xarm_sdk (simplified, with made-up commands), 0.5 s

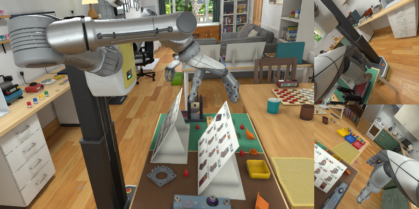R 496 -401 490, 0 0 -100, 100 8 0, 104, tips 9 -10 133, 25 112 135, 6 113 135, -11 113 131. L 247 565 236, -6 -7 -100, 65 75 -9, 13, tips 16 -36 134, 26 -65 135, 7 -65 135, -11 -43 71. Base. Camera 459 -1068 769, -18 90 -40, 98 16 -8
right.set_servo_cartesian([496.1, -401.2, 490.1, -179.8, 0.0, 94.6])
right.set_gripper_position(850)
right.move_thumb(8.8, -10.0, 133.1)
right.move_index(24.9, 112.3, 134.9)
right.move_middle(6.5, 112.7, 135.3)
right.move_ring(-11.4, 113.1, 131.3)
left.set_servo_cartesian([246.9, 565.0, 235.7, -174.8, 0.0, 139.2])
left.set_gripper_position(106)
left.move_thumb(16.1, -35.8, 133.9)
left.move_index(26.1, -65.1, 135.4)
left.move_middle(7.0, -64.7, 134.9)
left.move_ring(-10.8, -43.3, 71.1)
base.move(0.0, 0.0, 0.0)

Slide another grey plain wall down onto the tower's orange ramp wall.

right.set_servo_cartesian([496.0, -400.8, 490.2, -179.8, 0.0, 94.6])
right.move_middle(6.5, 112.7, 135.4)
left.set_servo_cartesian([246.9, 565.4, 235.5, -174.8, 0.0, 139.2])
left.move_thumb(16.3, -35.7, 133.8)
left.move_index(26.2, -64.8, 135.5)
left.move_middle(7.0, -64.8, 134.9)
left.move_ring(-10.8, -43.5, 70.9)
base.move(-0.6, 0.0, -6.3)
